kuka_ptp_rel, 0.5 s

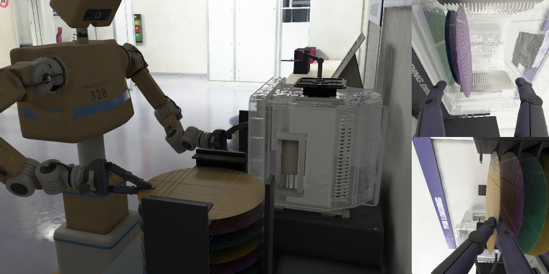R joints 1 83 -55 112 52 -2 -115, 453 -436 1082, 98 20 2, 2 1 -100, 0, tips 0 22 143, 0 34 158. L joints 38 1 -72 66 44 -17 -147, 603 3 1034, 96 -27 4, -4 2 100, 126, tips 0 75 146, 0 -74 147. Torso joints 571. Base. Camera 885 -1255 1455, -31 91 -29, 95 32 -2

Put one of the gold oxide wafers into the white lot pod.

R: PTP_REL {A1 -3.54, A2 3.54, A3 -1.84, A4 2.13, A5 7.32, A6 3.21, A7 0.20}
R: SET_thumb({thumb_x 0.0, thumb_y 1.9, thumb_z -4.5})
R: SET_index({index_x 0.0, index_y -13.7, index_z -8.0})
L: PTP_REL {A1 1.65, A2 2.23, A3 0.07, A4 7.24, A5 -0.86, A6 -4.13, A7 -2.56}
